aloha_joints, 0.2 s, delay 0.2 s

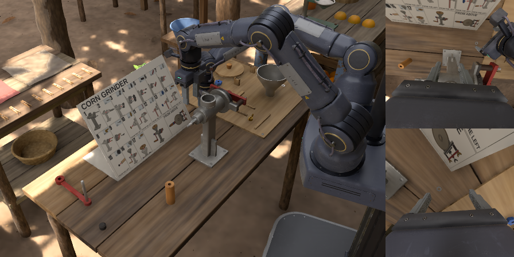R joints 11 78 44 67 108 -69 5, 587 -70 856, 1 -1 -100, 68 -74 1, 96. L joints -18 47 -6 72 -16 67 7, 567 107 1044, 0 0 -100, -25 -97 0, 43. Torso joints 597. Base. Camera 94 1148 1856, 32 -70 -64, -91 -41 -1
[-0.310, 0.818, -0.103, 1.257, -0.288, 1.164, 0.115, 0.39, 0.189, 1.367, 0.766, 1.162, 1.877, -1.209, 0.089, 0.87, 0.597, 0.000, 0.000, 0.000]

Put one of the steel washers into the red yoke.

[-0.311, 0.818, -0.103, 1.257, -0.288, 1.164, 0.115, 0.40, 0.189, 1.402, 0.744, 1.147, 1.856, -1.182, 0.101, 0.87, 0.597, 0.000, 0.000, 0.000]
